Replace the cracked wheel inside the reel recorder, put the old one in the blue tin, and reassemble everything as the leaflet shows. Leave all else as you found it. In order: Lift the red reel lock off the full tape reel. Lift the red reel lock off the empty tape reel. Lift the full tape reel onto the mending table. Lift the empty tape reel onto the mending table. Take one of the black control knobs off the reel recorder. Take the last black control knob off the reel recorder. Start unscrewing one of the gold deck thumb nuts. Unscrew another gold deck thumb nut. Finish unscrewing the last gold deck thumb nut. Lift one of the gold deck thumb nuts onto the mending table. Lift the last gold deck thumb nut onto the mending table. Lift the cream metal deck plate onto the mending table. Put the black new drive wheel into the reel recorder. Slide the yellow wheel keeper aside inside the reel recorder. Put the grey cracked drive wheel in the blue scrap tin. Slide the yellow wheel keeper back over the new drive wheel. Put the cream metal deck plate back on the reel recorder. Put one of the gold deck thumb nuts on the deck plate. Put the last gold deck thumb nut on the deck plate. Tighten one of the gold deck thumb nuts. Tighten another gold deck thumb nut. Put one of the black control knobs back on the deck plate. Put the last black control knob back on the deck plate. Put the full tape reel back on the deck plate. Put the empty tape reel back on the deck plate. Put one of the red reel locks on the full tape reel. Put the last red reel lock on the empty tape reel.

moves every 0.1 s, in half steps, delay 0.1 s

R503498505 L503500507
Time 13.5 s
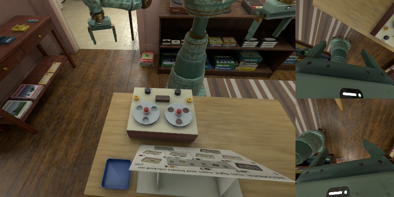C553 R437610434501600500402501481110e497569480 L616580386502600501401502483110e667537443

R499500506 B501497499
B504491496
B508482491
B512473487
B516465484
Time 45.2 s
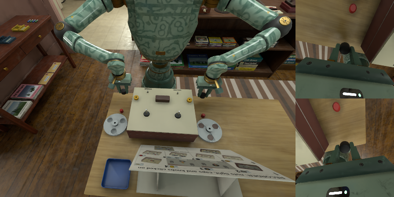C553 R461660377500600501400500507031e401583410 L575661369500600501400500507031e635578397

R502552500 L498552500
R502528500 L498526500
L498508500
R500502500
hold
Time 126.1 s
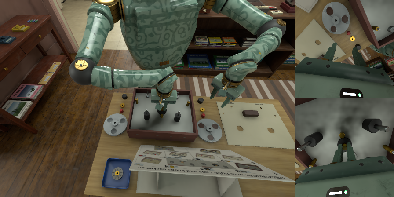C553 R516649343500600500400500507014e445578337 L579634342500600500440500580050e630578394

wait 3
R500502500
R500504500
R500508500
R500514500
R498518500
R500518502
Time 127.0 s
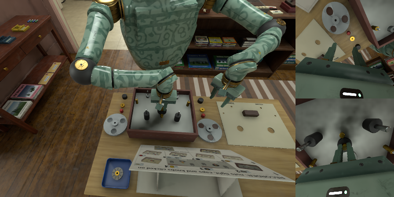C553 R516649343500600500400500507014e445579337 L579634343500600500440500580050e630577394

R498520502
R498518502500500500500
R498508502
R498498502
R500496502
hold
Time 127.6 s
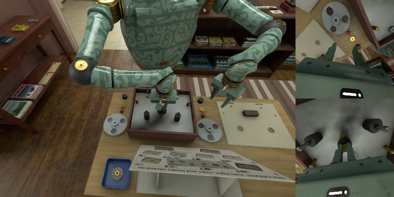C553 R516649343500600500400500507014e445579337 L579634342500600500440500580050e630578394

hold
hold
R500498502
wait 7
R500498502500500500518
hold
hold
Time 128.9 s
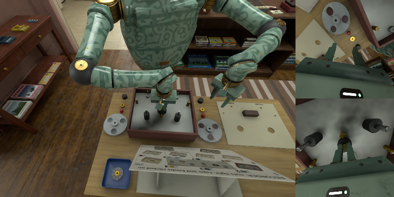C553 R516649343500600500400500507031e445579337 L579634342500600500440500580050e630577394

R500500500
hold
R500486500 L512502504500502500500
R498464502500498500508 L531508511500504500500
R489442494500494500500 L556516519500506500500
R475428482500486500500 L577522523500510500500
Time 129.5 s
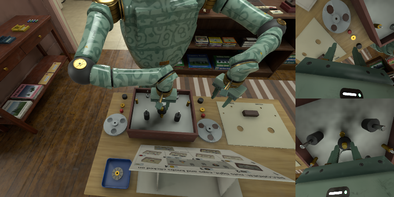C553 R515644343500600500400500505040e443574336 L583636344500600500442500582050e633578399

R455434466500482500500 L589526527500512500500
R435452451500480500500 L593526528500512500500
R424472443502480502500 L592526530500512500500
R421486440500480502500 L592526530498512498500
R423498441500480500500 L592528530500512498500
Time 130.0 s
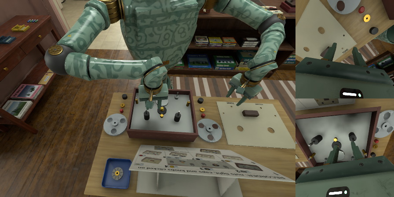C553 R500630330500600500401500488040e426566339 L608643351499600500452500588050e643579416

R423502441500480500500 L595526528500510500500
R437512451500484502500 L593526528500510500500
R461522469500488502500 L593526528500512500500
R480520487 L593528528500512500500
R492510497 L593526528498512500500
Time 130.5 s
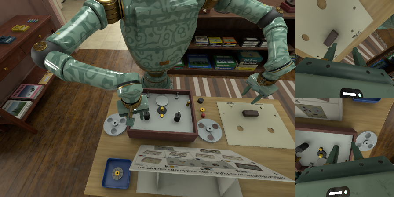C553 R484634318500600500404500473040e417568344 L634651359499600500462499592050e647578429

R498502500 L592526530498512498500
L592526530500512498500
L577522523500510500500
R500500500500498500500 L558516518498508500500
L535510512
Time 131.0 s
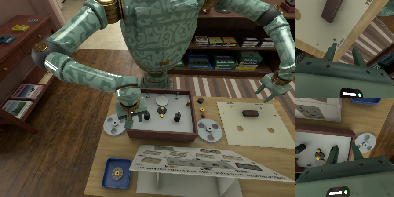C553 R484634318500600500404500473040e417568344 L657657366499600500471500596050e648578434

L513504506
hold
hold
R500498502
hold
L498498500
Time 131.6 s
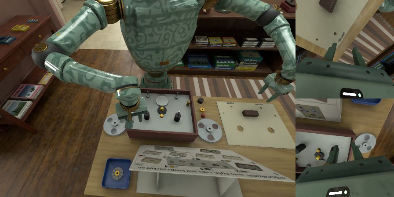C553 R484634318500600500404500473040e417568344 L660659367500600500473500596050e648579434

L496498497
hold
hold
L500500502
B498501495
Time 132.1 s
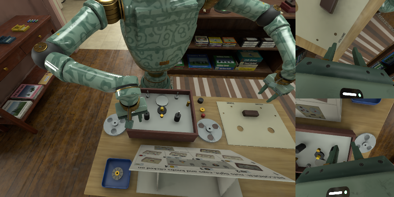C553 R484634318500600500404500473040e417568344 L660658366500600500473500596050e648579434

B492505482
B485510466
B478514452
B474517441
B472519435
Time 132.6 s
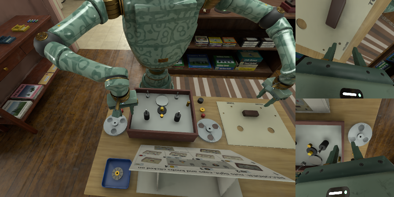C553 R472634330500600500401500484040e410568361 L652659358500600500484500599050e648579428

B471519435
B473517441
B478514450
B484510464
B491505481
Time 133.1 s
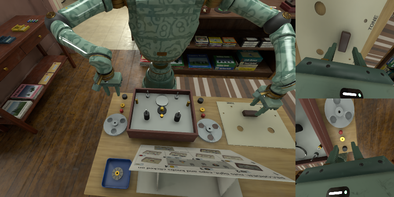C553 R454634358500600500400500507040e400568406 L636658345500600500507500600050e647579412

hold
hold
hold
hold
L502502502
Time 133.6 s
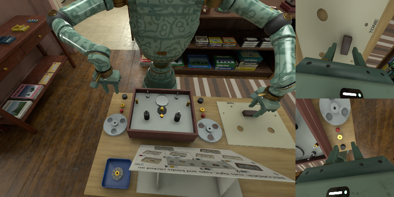C553 R453634359500600500400500508040e400568408 L635658344500600500508500600050e647579411

L505520505
L509540508500498500500
L509540506
L504530503
L500516502
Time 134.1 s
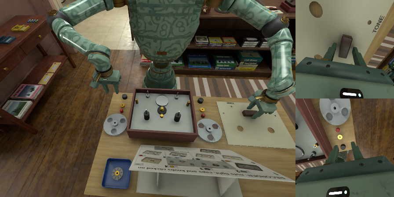C553 R453634359500600500400500508040e400568407 L636667345500600500507500600050e645582411

hold
hold
L500498500500500500465
hold
hold
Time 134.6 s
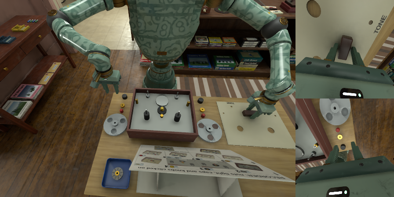C553 R453634359500600500400500508040e400568407 L636667345500600500507500600029e645582411

hold
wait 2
L500474500
L498446502
L488414500
L473394502
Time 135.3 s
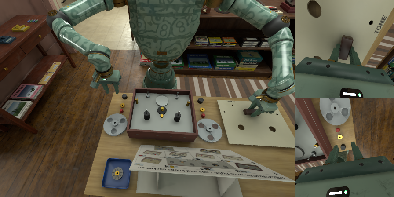C553 R453634359500600500400500508040e400568407 L636660345500600501507499600030e648578412

L455392503
L437404504
L420420505
L408434507
L397448507
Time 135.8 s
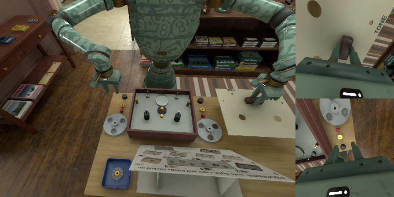C553 R453634359500600500400500508040e400568407 L623637346500600500506500600030e649572413

L390460506
L386470505
L385478507
L385484509
L385490509
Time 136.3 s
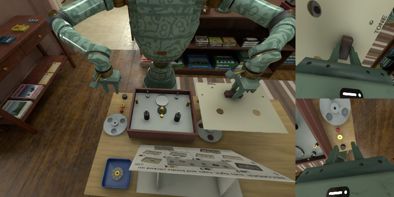C553 R453634359500600500400500508040e400568407 L590628348500600501506499600030e640573398

L385494507
L387496508
L385496507
L385496507
L387494510
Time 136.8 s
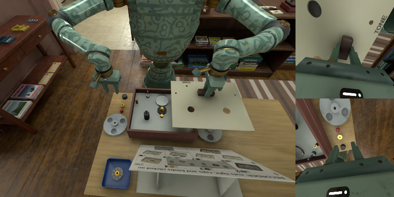C553 R453634359500600500400500508040e400568407 L559628350500600501506499600030e621575382

L387494510
L387496510
L389498510
L391498508
L404504506
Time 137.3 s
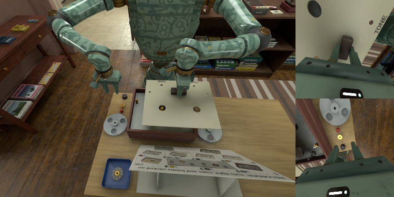C553 R453634359500600500400500508040e400568407 L528628352501600501506499600030e595575372

L437522504
L471542501
L494546501
L500538500e498534512
L502526500
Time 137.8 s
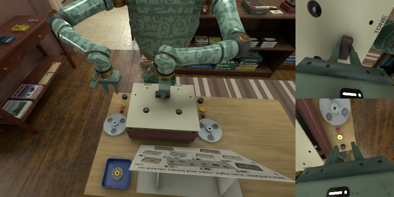C553 R453634359500600500400500508040e400568407 L516637353500600500507500600030e586582373

L502516500
L502510500
L502508500
L502504500
hold
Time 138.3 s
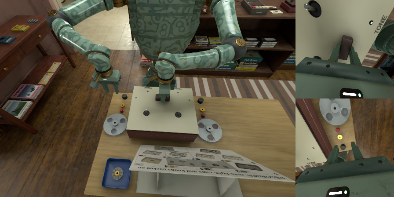C553 R453634359500600500400500508040e400568407 L516641353500600500507500600030e586585374

hold
hold
L500502502
L500506502
L500508500
L500506500
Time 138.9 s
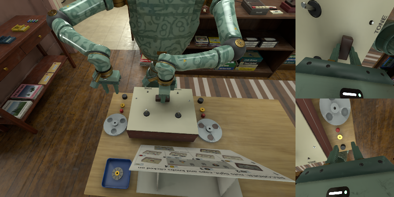C553 R453634359500600500400500508040e400568407 L516643353500600500507500600030e586585374

L500502500
hold
hold
L500496500
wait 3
L500500500500500500520
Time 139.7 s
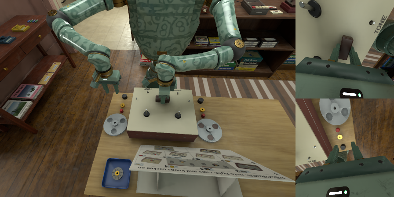C553 R453634359500600500400500508040e400568407 L516643353500600500507500600030e586586374

hold
hold
hold
L500490502
R502502502 L500468502
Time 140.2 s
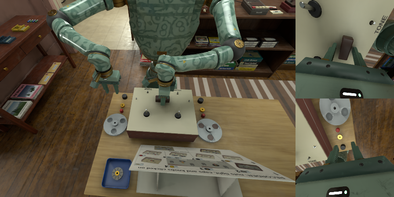C553 R453634359500600500400500508040e400568407 L516643353500600500507500600050e586585374

R502506502 L504450503500494500500
R502508502 L514444502500480500500
R504510501 L530452501500468500490
R506514501 L549470500500462500500
R506518503 L561488500502462500500
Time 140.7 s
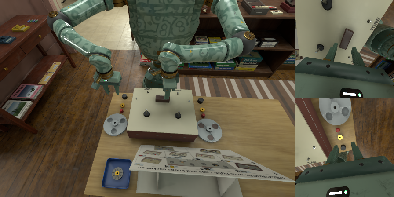C553 R454637359500600500400500508040e400570407 L523631353500600499486501599040e593576372

R506520503 L565496501502462500500
R508520501 L565500501500462500500
R508522501 L565502499500462500500
R508524501 L565504499502462498500
R508526501 L565506501502462498500
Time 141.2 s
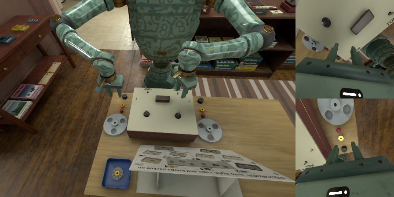C553 R455643360500600500400500508040e401572406 L539631353500600499454500589040e606574375

R508526501 L565510501500462500500e553504525
R510526504 L563514500500462500500
R510524502 L563518498500462500500
R508526501 L561520498500462500500
R506524501 L559526500500462500500
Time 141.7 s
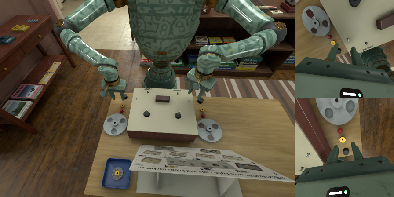C553 R458651360500600500400500508040e404577405 L558635352500600500423500564040e623574383

R508522503500498500500 L555532501500462500500
R506520503 L551538500500462500500
R506518501 L545546499500462500500
R504516501 L536552500500462500500
R504512501 L528556501500462500500
